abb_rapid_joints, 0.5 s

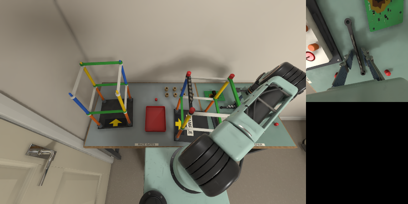R joints 52 76 6 57 -8 48 -133, 452 -479 23, 0 0 -100, 100 -2 0, 32. Torso joints 445. Base. Head 0 57. Camera -10 135 808, 54 0 -84, 0 -100 0
MoveAbsJ [51.7,76.1,6.3,56.6,-8.1,47.8,-133.4], vmax, fine, tool0;
g_MoveTo 32.2;
Set_torso [445.5];
Set_base [0.0,0.0,0.0];
Set_head [-0.1,57.4];

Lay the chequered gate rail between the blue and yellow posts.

MoveAbsJ [51.7,76.1,6.3,56.7,-8.1,47.6,-133.4], vmax, fine, tool0;
g_MoveTo 0.2;
Set_base [-0.1,-0.2,0.0];
Set_head [-0.2,57.3];
